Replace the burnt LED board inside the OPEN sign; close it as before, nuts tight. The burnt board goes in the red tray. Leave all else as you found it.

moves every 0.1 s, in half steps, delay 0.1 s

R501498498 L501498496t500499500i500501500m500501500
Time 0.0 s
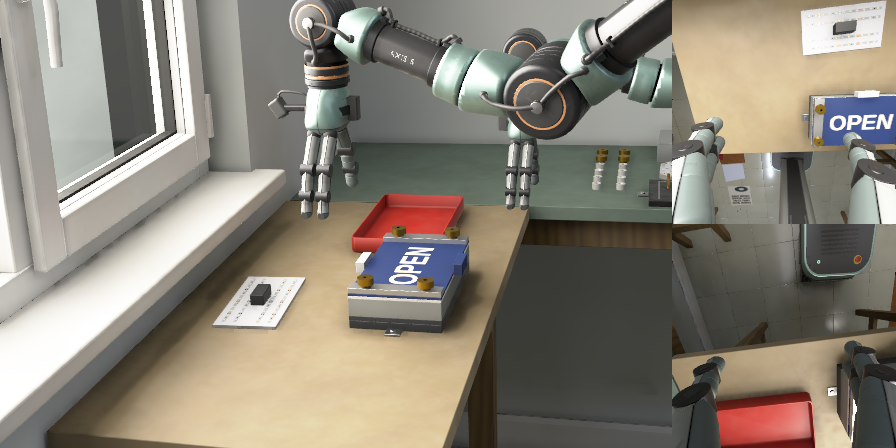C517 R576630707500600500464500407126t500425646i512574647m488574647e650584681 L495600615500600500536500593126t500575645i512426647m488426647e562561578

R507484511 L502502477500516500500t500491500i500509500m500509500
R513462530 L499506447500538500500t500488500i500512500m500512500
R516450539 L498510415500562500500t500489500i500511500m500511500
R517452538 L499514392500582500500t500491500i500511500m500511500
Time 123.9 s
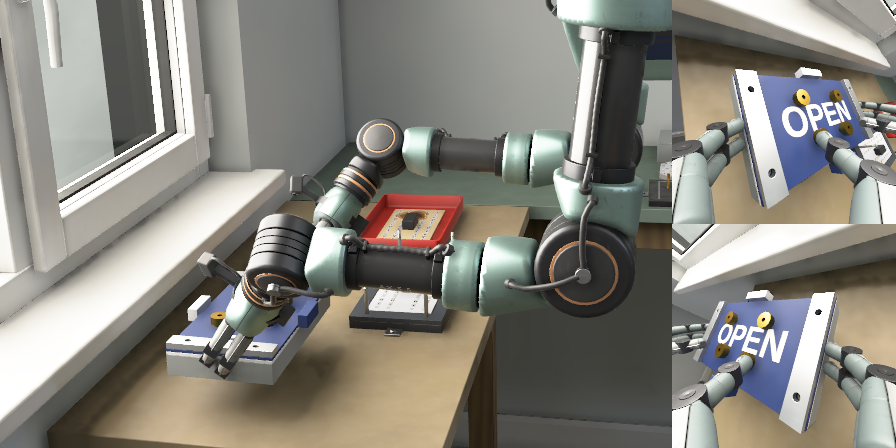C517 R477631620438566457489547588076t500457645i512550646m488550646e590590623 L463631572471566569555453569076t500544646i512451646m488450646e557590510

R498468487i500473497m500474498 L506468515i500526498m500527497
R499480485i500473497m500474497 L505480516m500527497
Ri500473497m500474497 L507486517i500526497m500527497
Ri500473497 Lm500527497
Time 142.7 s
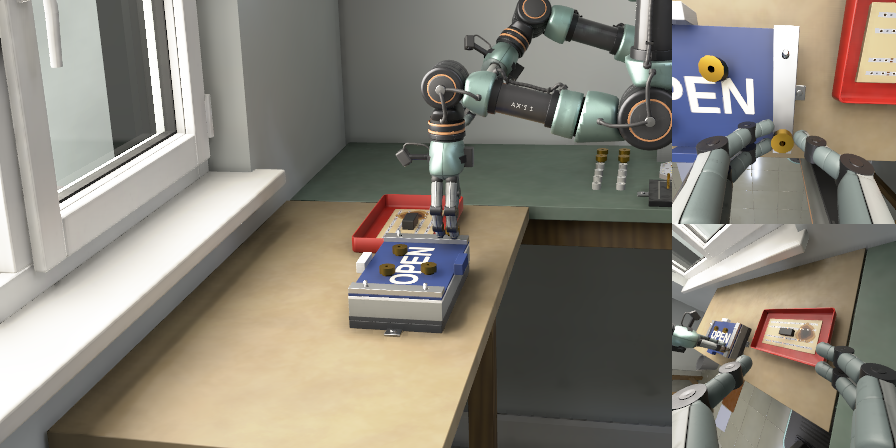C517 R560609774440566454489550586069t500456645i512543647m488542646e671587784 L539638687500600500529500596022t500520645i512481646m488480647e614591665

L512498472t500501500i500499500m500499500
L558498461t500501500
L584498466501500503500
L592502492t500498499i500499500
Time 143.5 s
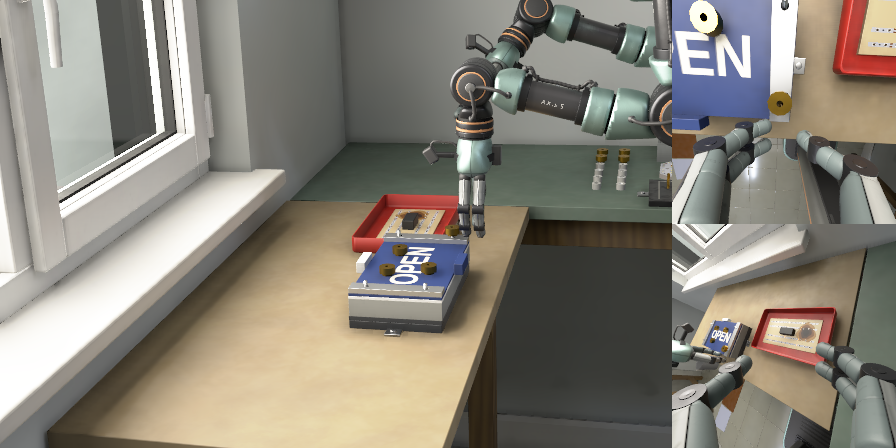C517 R561608773440566454489550586069t500456645i512543647m488542646e671587784 L551637686499600500527500596026t500522645i512479646m488479647e626590665

L412498535t500501500
L429498509i500511498
L456498481m500512497
L494498462i500501500m500505499
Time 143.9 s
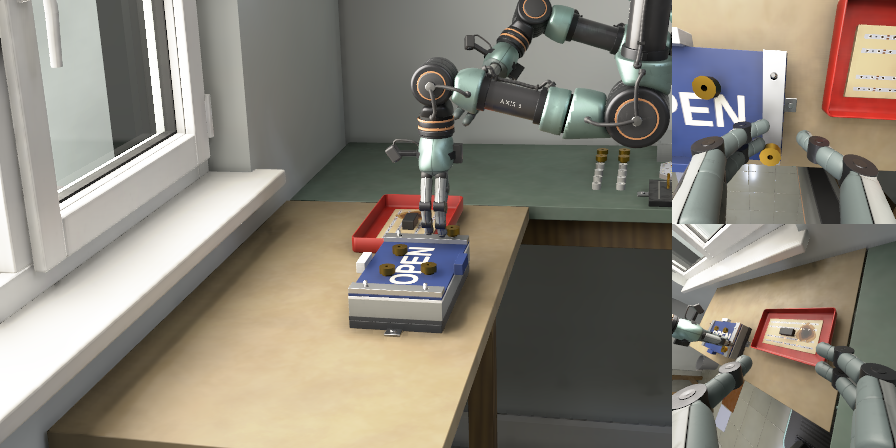C517 R559609773440566454489550586069t500456645i512543647m488542646e671587784 L534638690500600500527500596028t500523645i512478646m488476647e609591667

L527498459m500501500
L561498458
L581498467
L585502493t500495499
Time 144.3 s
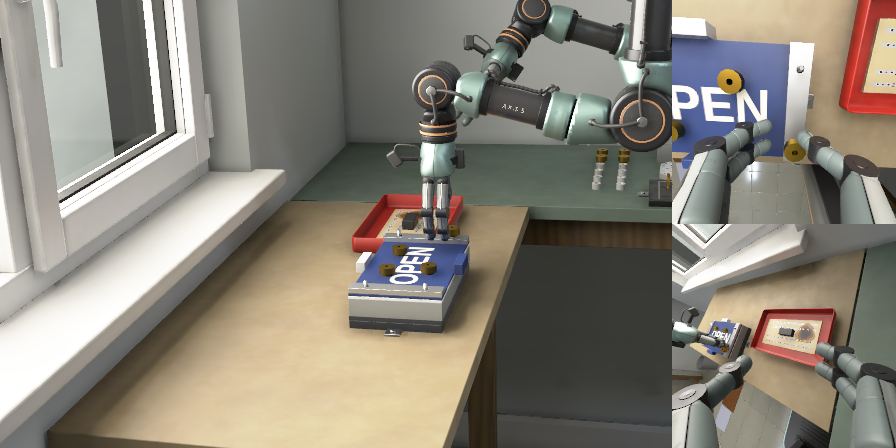C517 R560609774440566454489550586069t500456645i512543647m488542646e671587784 L538637684499600501527499596031t500527646i512479646m488479647e614591660

L560500523t500491498
L510498539t500497500
L462500542
L430500537
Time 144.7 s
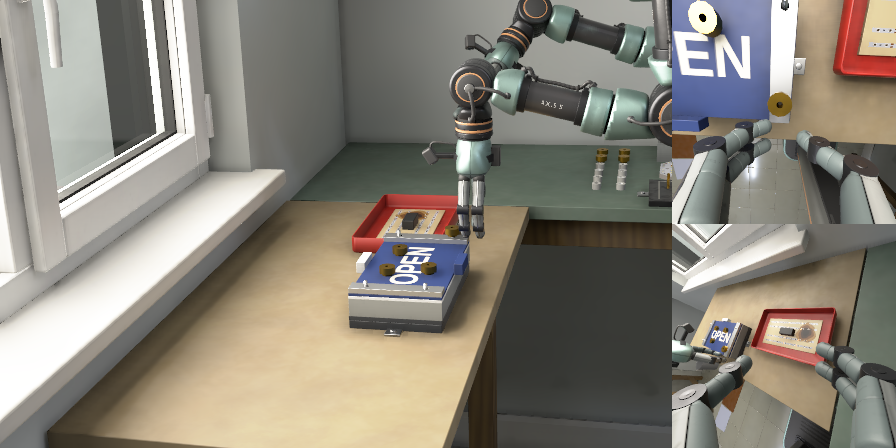C517 R560609773440566454489550586069t500456645i512543647m488542646e671587784 L549638687500600500527500596027t500522645i512478647m488479647e623590667

L412498535
L429498509i500512498
L453498482i500505499m500512498
L492498461i500502500m500505499
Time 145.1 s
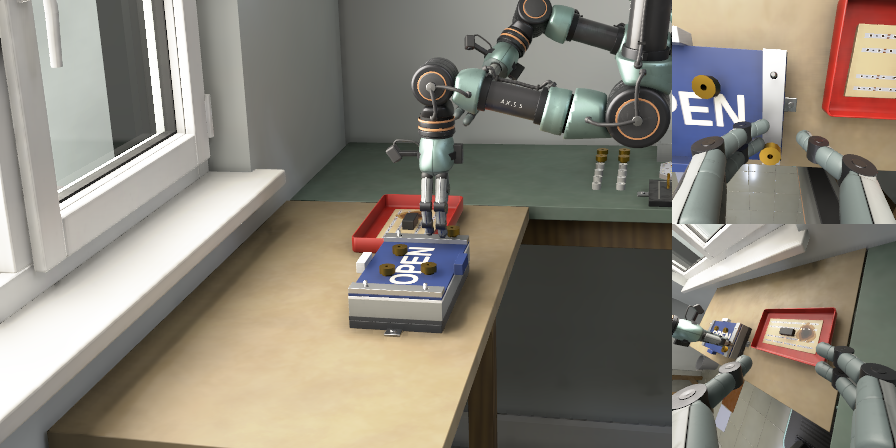C517 R560609773440566454489550586069t500456645i512543647m488542646e671587784 L536638691500600500527500596029t500522646i512477647m488474648e611591670

L525498458
L561498458i500499500
L584498466
L587502492
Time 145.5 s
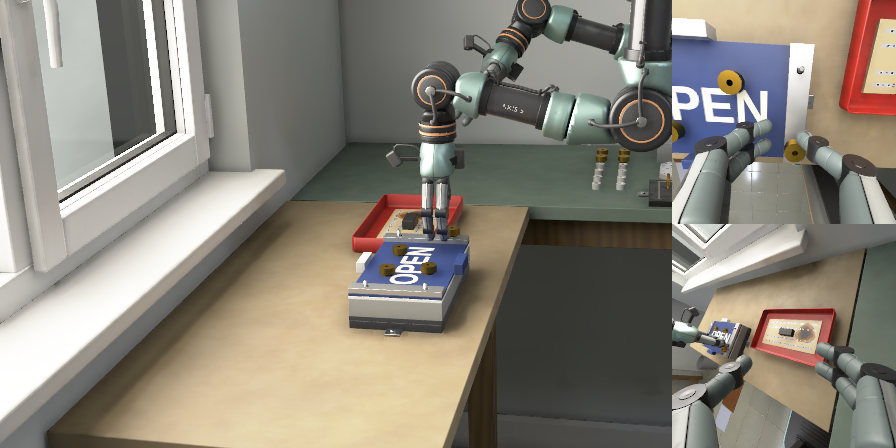C517 R560609774440566454489550586069t500456645i512543647m488542646e671587784 L538637684498600501527499596030t500526647i512479647m488479647e614591660

L562500522t500491498
L512498540t500497499
L462500542t500499500
L427500538t500501500
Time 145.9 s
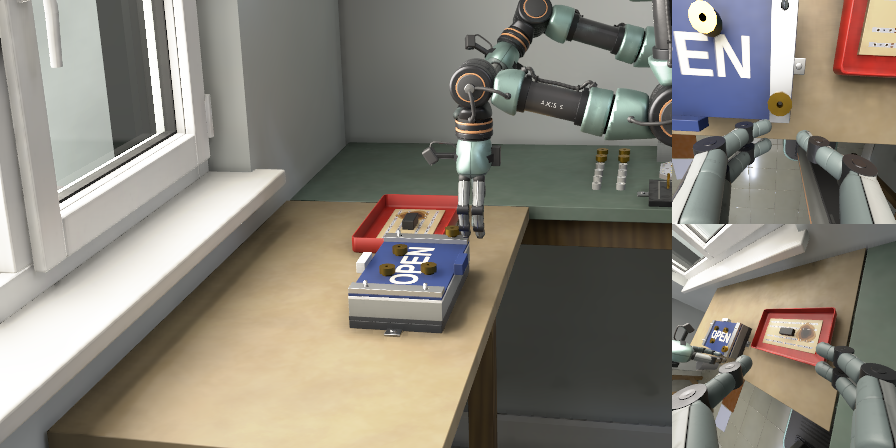C517 R560609773440566454489550586069t500456645i512543647m488542646e671587784 L550638686499600500527500596026t500522645i512478646m488479647e626590665

L412498535
L430498507i500511498
L456498481m500512498
L492498461i500501500m500505499
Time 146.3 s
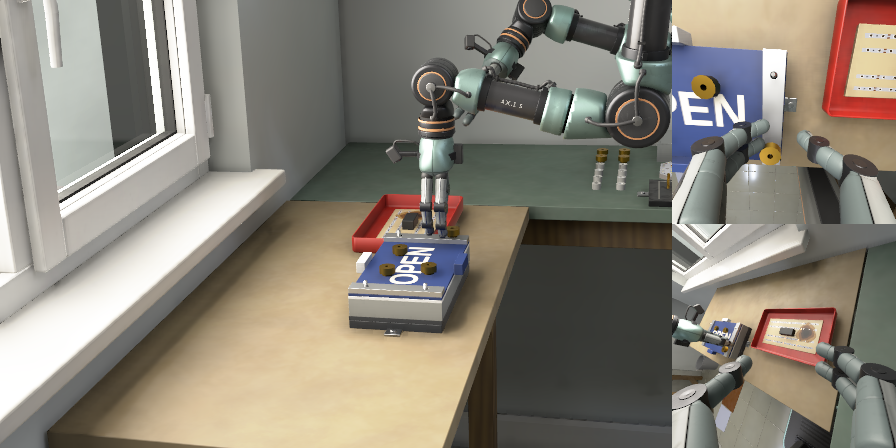C517 R560609773440566454489550586069t500456645i512543647m488542646e671587784 L535638691500600500527500596030t500523646i512477647m488475647e611591670

L525498458m500501500
L561498458
L581498467
L587502494t500496499
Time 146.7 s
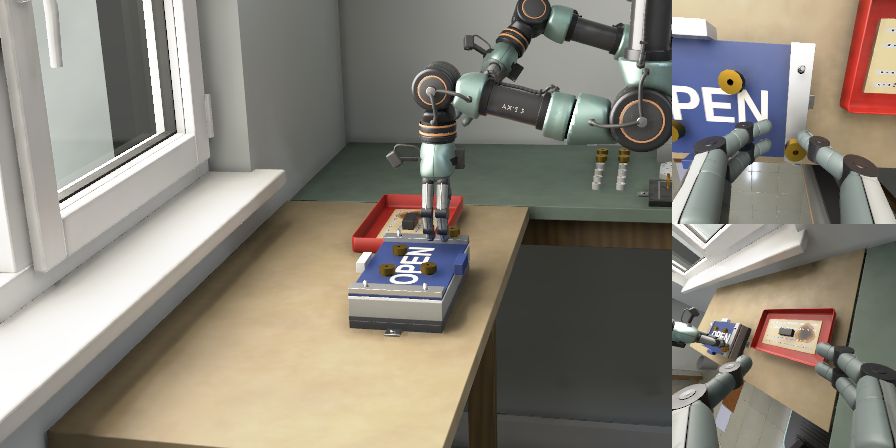C517 R560609774440566454489550586069t500456645i512543647m488542646e671587784 L538638683499600501527499596031t500527646i512479646m488479647e614591659

L563500520t500490498
L535498523t500497499
Lt500499500
L499500502
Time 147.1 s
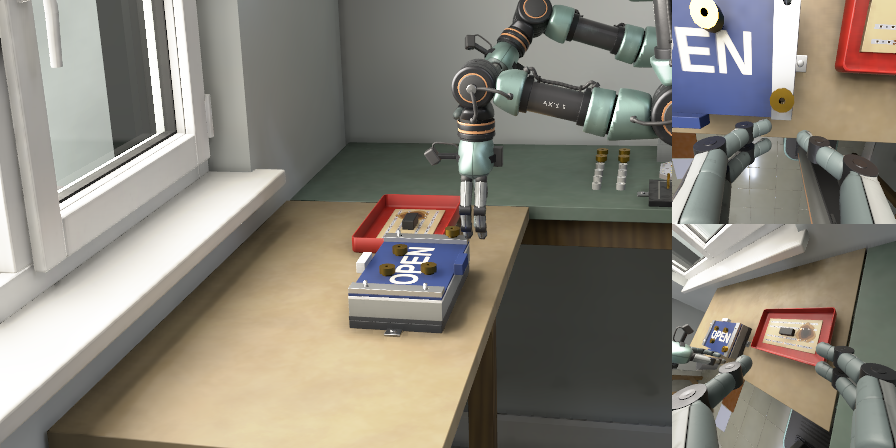C517 R560609774440566454489550586069t500456645i512543647m488542646e671587784 L552638685499600500527500596026t500522645i512479646m488479647e628590663

hold
hold
hold
hold
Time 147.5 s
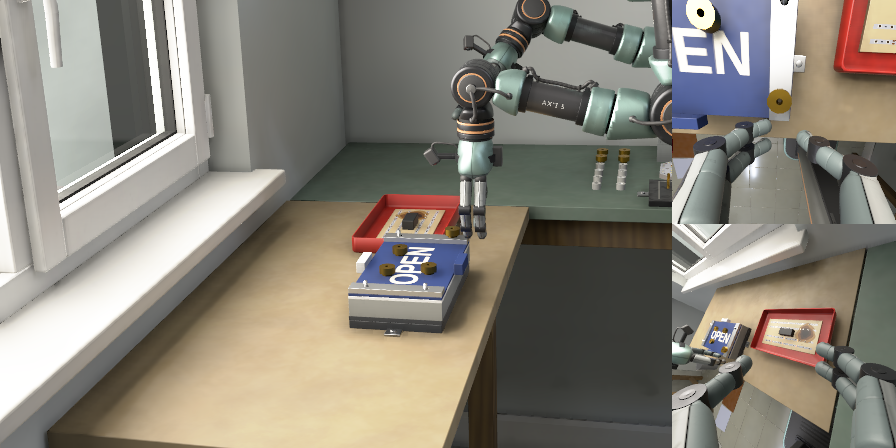C517 R560609774440566454489550586069t500456645i512543647m488542646e671587784 L552638685500600500527500596027t500523645i512479646m488479647e628590663

hold
L503498499
hold
hold
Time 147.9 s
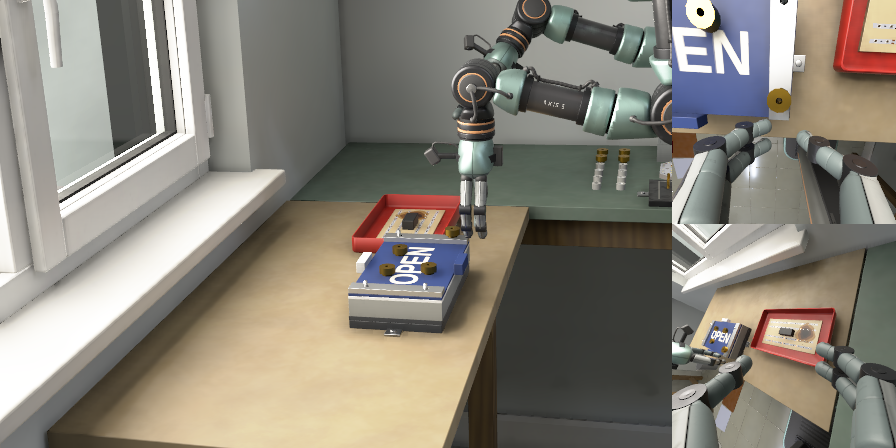C517 R560609774440566454489550586069t500456645i512543647m488542646e671587784 L552638685500600500527500596027t500523645i512479646m488479647e628590663

hold
L478498516
L451500532
L429500539
L415498536
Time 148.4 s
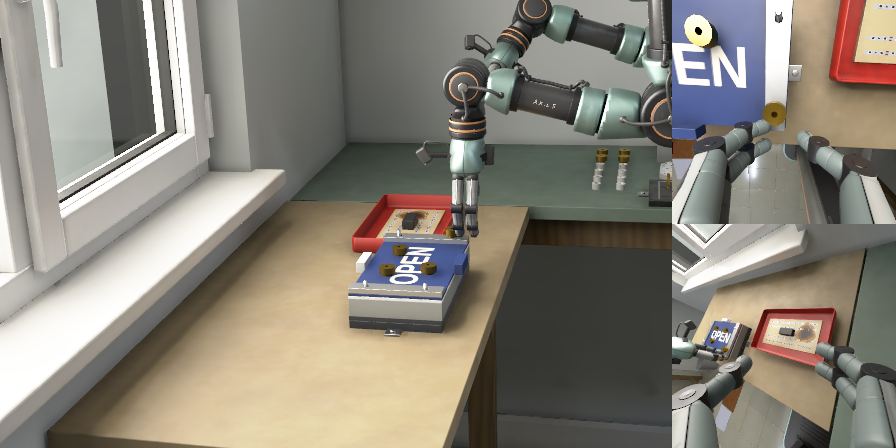C517 R560609773440566454489550586069t500456645i512543647m488542646e671587784 L548638687500600500527500596029t500523645i512473647m488479647e623590667

L431498510i500511498
L456498481i500504499m500512497
L494498462500500500500m500505499
L526498456
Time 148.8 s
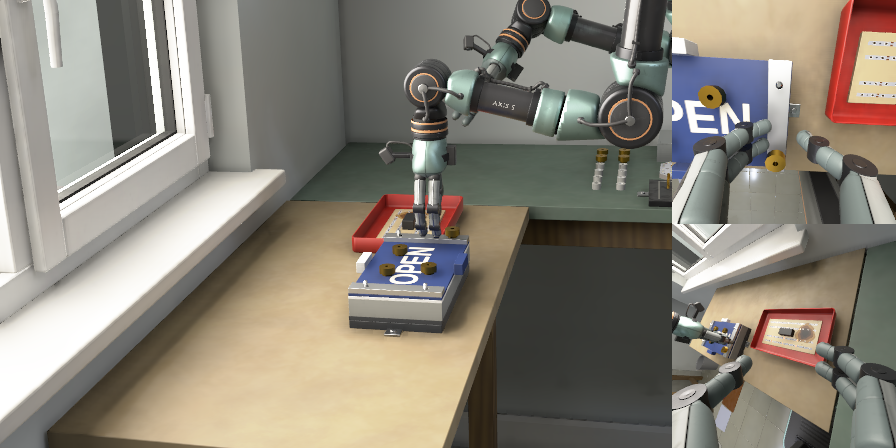C517 R559609774440566454489550586069t500456645i512543647m488543646e671587784 L533638688500600500527500596027t500523646i512479646m488478647e609591665

L561498458i500499500m500499500
L581498467m500499500
L587502492
L562500522t500491498
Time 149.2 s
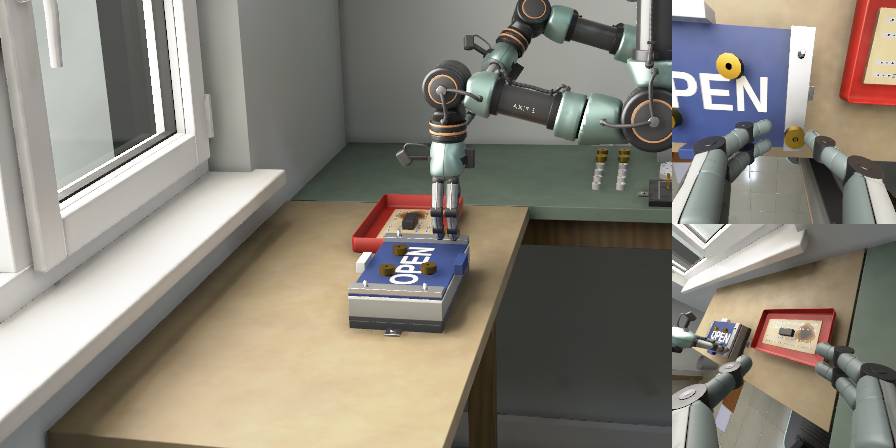C517 R560609774440566454489550586069t500456645i512543647m488542646e671587784 L543638682500600501527499596035t500530647i512479646m488479646e619590658

L512500540t500497499
L462500542t500499500
L427500538
L412498535
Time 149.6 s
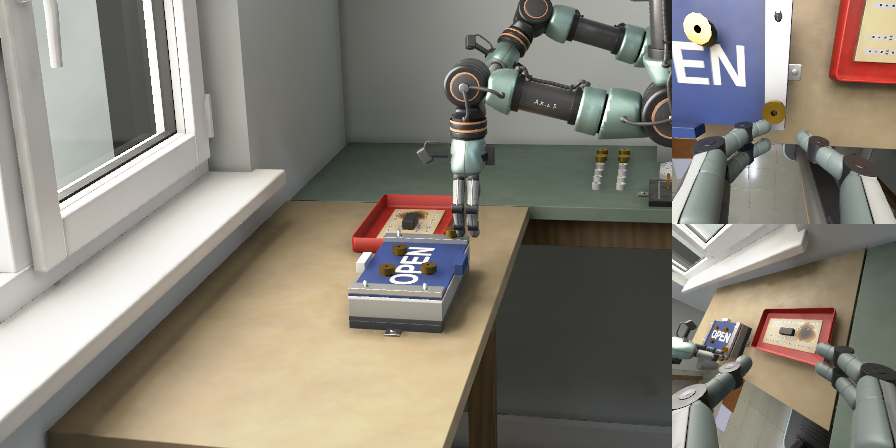C517 R560609773440566454489550586069t500456645i512543647m488542646e671587784 L548638688500600499527501596029t500522645i512474647m488478646e623590667

L430498507i500511498
L458498481i500505500m500512498
L494498462i500501500m500505499
L525498458m500502500
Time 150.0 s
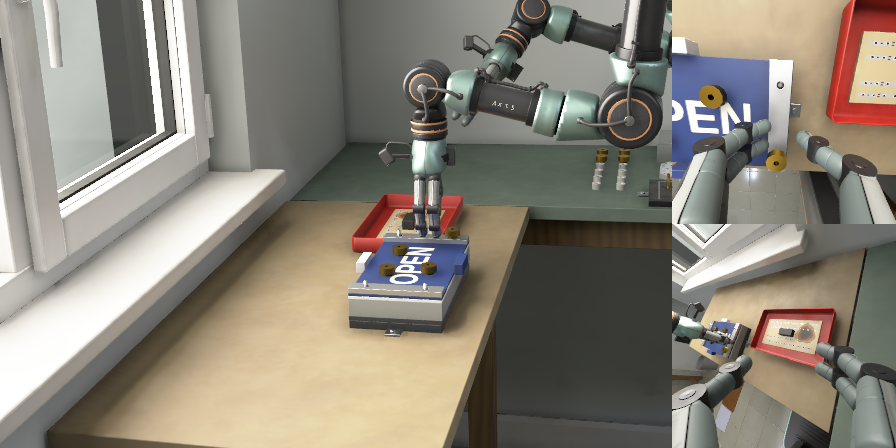C517 R559609774440566454489550586069t500456645i512543647m488542646e671587784 L533638689500600500527500596027t500522646i512479646m488477647e609591667

L559498457
L581498467
L587502492
L565502520t500490498
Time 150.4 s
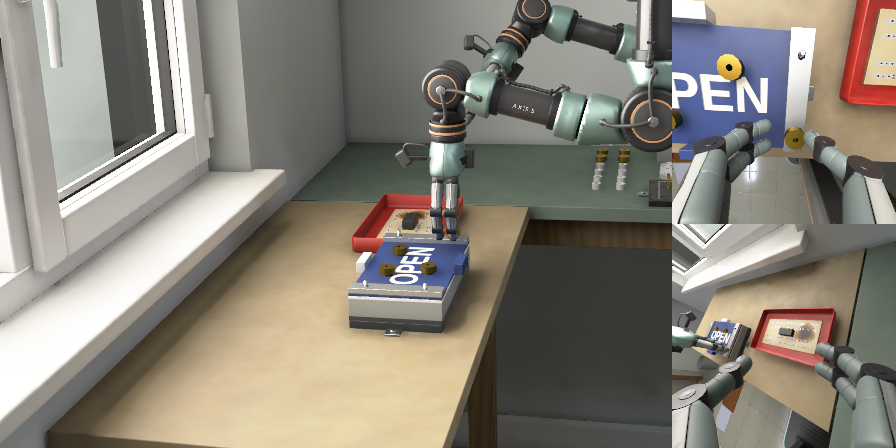C517 R560609774440566454489550586069t500456645i512543647m488543646e671587784 L546638682500600500527500596031t500527647i512478646m488479647e623590658

L510500539t500497499
L462500542
L429500539t500501500
L412498533
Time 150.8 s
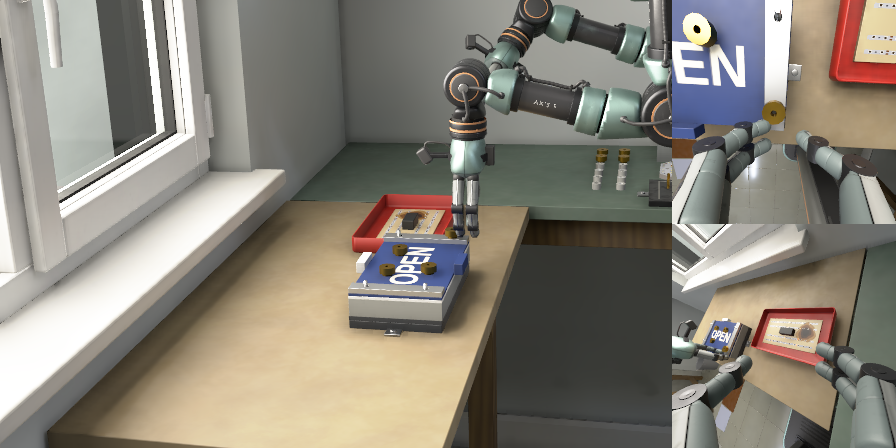C517 R560609773440566454489550586069t500456645i512543647m488542646e671587784 L548638688500600499527500596028t500522645i512473647m488479647e623590667

L427498509i500512498
L451496483i500506499m500511498
L492498461i500502500
L525496458m500501499
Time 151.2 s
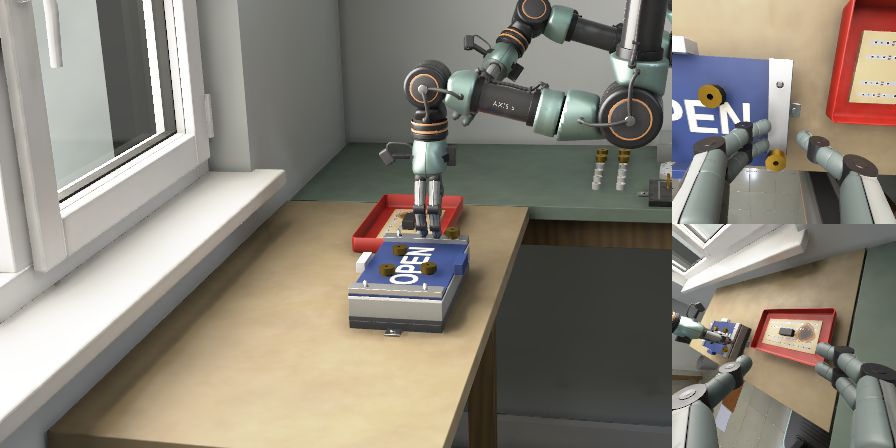C517 R559609774440566454489550586069t500456645i512543647m488542646e671587784 L533638689500600500527500596027t500523645i512479646m488477647e609591667

L561498458i500499500
L581498467
L589504493
L569510520t500494499
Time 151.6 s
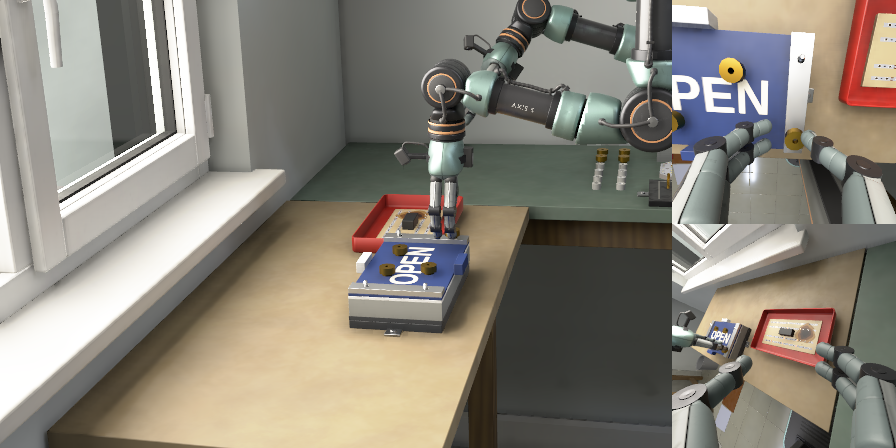C517 R560609774440566454489550586069t500456645i512543647m488542646e671587784 L542637682499600501527499596032t500528646i512479646m488479646e618590658

L510500537
L466500537t500499500
L452500511
L453496490
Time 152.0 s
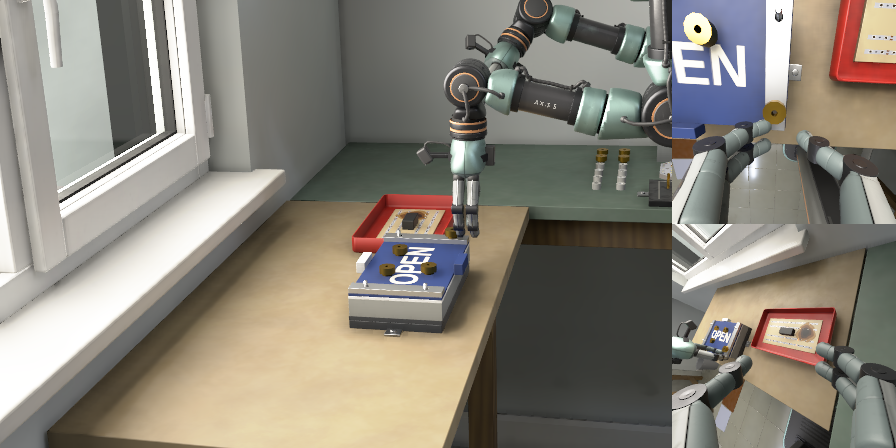C517 R560609773440566454489550586069t500456645i512543647m488542646e671587784 L549638687501600499527500596028t500522645i512476647m488479646e624590667

L471498486i500508499
hold
Li500501500
hold
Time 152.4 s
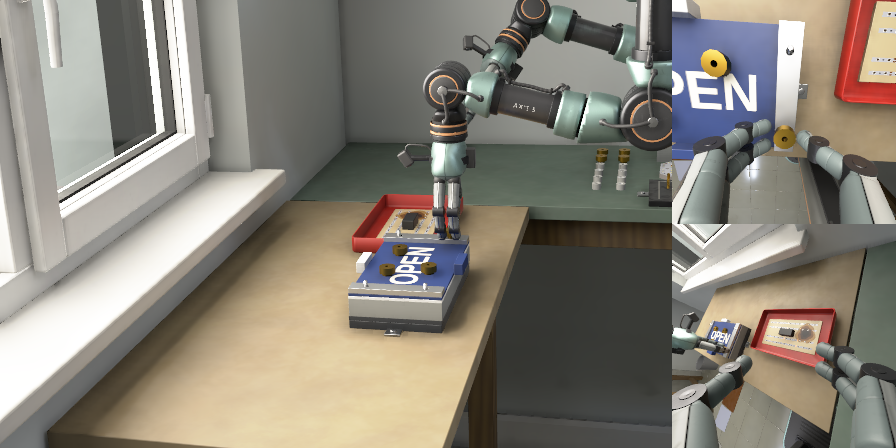C517 R559609773440566454489550586069t500456645i512543647m488542646e671587784 L542638686500600500527500596027t500523646i512479647m488479646e617591664

hold
hold
hold
L501500498
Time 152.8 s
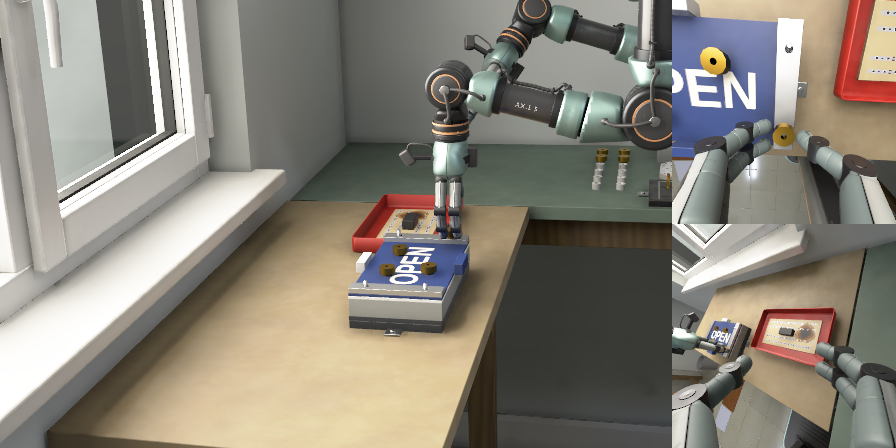C517 R560609774440566454489550586069t500456645i512543647m488542646e671587784 L542638686500600500527500596027t500523646i512479647m488479646e617591664

L501500498
hold
hold
L502498501500502500500t500496500i500504500m500503501
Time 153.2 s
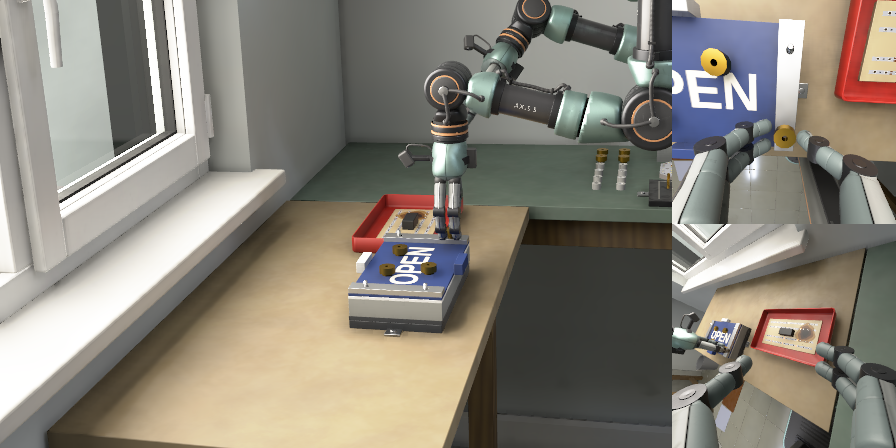C517 R560609774440566454489550586069t500456645i512543647m488542646e671587784 L542638686500600500527500596027t500523646i512479647m488479646e617591663

Lt500495500i500505500m500504501
L502498501500504500500t500495500i500505500
L503498499500510500500t500500499i500505500m500506500
L503498499500546500500t500501500i500505500m500506500
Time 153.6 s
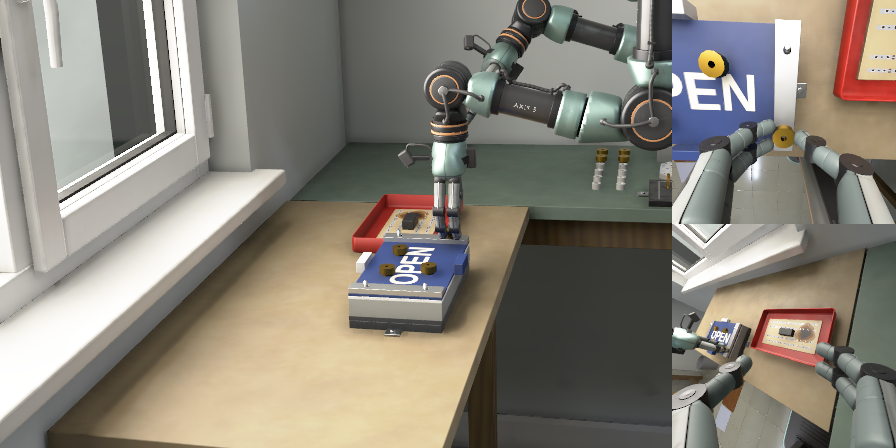C517 R560609774440566454489550586069t500456645i512543647m488542646e671587784 L542638686500600500530500595020t500519646i512483647m488482647e617591664

L503498499500586500500i500505500m500506500
L503498499500604500500t500499500i500501500m500501500
L502498501499608502500t500493498i500503498m500503498
L502500501500608500500t500488496i500507497m500506497
